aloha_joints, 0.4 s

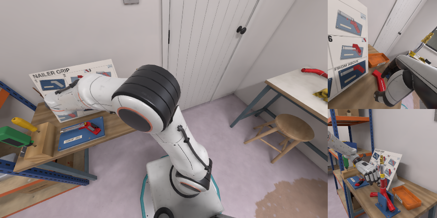R joints -51 19 100 -76 102 101, 514 271 74, 17 -12 -98, 40 -90 19, 31, tips 21 30 177, 22 103 178, 9 61 105, -15 57 94, -30 55 85. Torso joints 315. Base. Camera 13 136 615, 59 -18 -78, -29 -96 0
[-0.886, 0.335, 1.738, -1.327, 1.774, 1.761, 0.23, 0.021, 0.030, 0.177, 0.022, 0.103, 0.178, 0.009, 0.061, 0.105, -0.015, 0.057, 0.094, -0.030, 0.055, 0.085, 0.315, 0.000, 0.000, 0.000]

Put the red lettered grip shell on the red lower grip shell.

[-0.839, 0.407, 1.656, -1.326, 1.924, 1.891, 0.23, 0.021, 0.030, 0.177, 0.021, 0.103, 0.178, 0.009, 0.062, 0.105, -0.015, 0.057, 0.094, -0.030, 0.055, 0.085, 0.315, 0.000, 0.000, 0.000]
